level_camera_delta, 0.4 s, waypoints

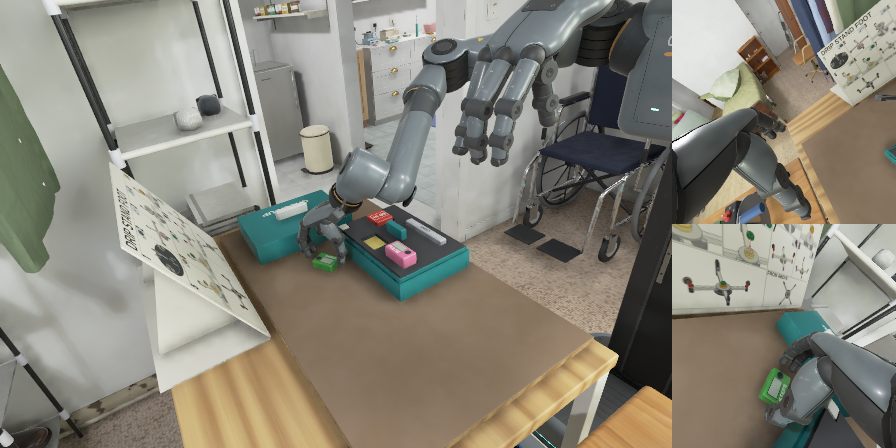R -84 465 681, 0 100 0, -83 0 55, 62, tips 16 7 124, 27 85 125, 6 85 125, -13 40 67. L 165 143 399, 0 100 0, 86 0 51, 96, tips 17 13 122, 29 -106 123, 6 -107 125, -18 -107 121. Camera 1330, -6 50 86, 99 13 0

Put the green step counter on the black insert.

R501512500500500500488t500506500i500493500m500492500r500500499 L500500500
